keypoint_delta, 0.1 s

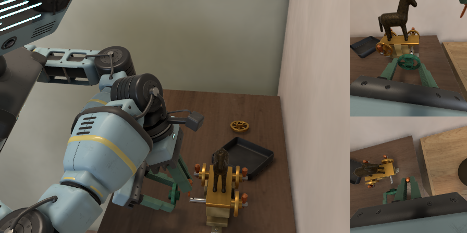R 18 570 698, 42 91 -6, -14 0 -99, 11. L -15 685 797, 91 42 -1, -14 28 -95, 56. Base. Camera 761, 0 51 86, 100 0 0

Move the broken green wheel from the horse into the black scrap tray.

R500500500499500496500500505 L494467524493510506497512487 B500500500
